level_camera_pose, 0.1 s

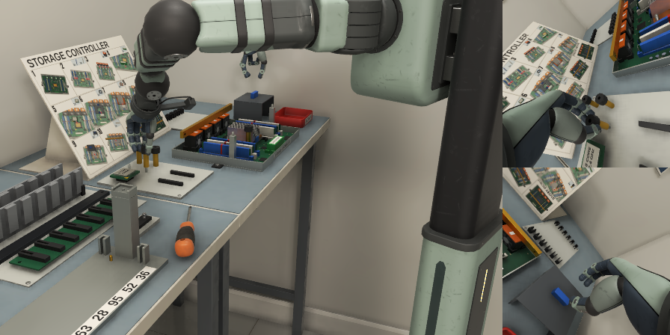R 16 343 1707, 0 100 1, -94 -1 35, 28, tips 13 19 104, 20 60 106, 5 59 105, -8 34 55. L -233 422 1218, -1 100 2, 48 2 -87, 14, tips 14 -26 105, 18 -52 106, 3 -51 105, -11 -46 102. Base. Camera 481, 1 36 93, 100 -2 0
R504586677500600501406499535028t500500500i500500500m500500500r500500500 L442605554499600502548502413014t500500500i500500500m500500500r500500500 B500500500

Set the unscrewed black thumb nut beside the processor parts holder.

R504586677500600501406499535029 L442607555499600502549503413000t502482494i499512496m500506498
